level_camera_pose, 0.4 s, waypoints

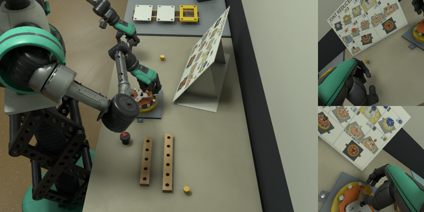R -40 965 1033, 3 100 -2, 98 -4 -21, 27, tips 15 25 124, 24 67 125, 6 67 125, -10 41 63, -21 39 57. L -144 951 1316, 1 100 0, -100 1 4, 11, tips 17 -28 106, 17 -66 108, 6 -44 74, -10 -40 66, -21 -39 59. Base. Camera 1051, 0 72 70, 100 0 0
R490741508503600498598496479027t500500500i500500500m500500500r500500500l500500500 L464738579501600500400501504011t500500500i500500500m500500500r500500500l500500500 B500500500

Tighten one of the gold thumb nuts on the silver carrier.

R490742508503600501587497549027r500499502l500500502 Lt501500500m500500499
